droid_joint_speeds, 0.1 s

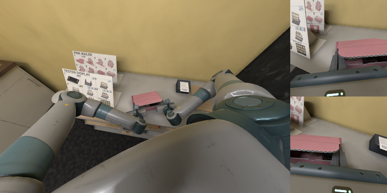R joints 44 55 -116 133 -29 -96 120, 431 -314 973, 81 -18 -55, -24 -97 -4, 2. L joints 65 -5 -129 110 4 -100 128, 475 -114 975, 81 -17 -56, -18 -98 5, 2. Torso joints 941. Base. Head -26 57. Camera 117 -33 1656, 48 -23 -84, -44 -90 0

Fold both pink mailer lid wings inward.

[0.00, 0.00, 0.00, 0.00, 0.00, 0.00, 0.00, 1.00, 0.00, 0.00, 0.00, 0.00, 0.00, 0.00, 0.00, 0.87, 0.000, 0.000, 0.000, 0.00, 0.00, 0.00]
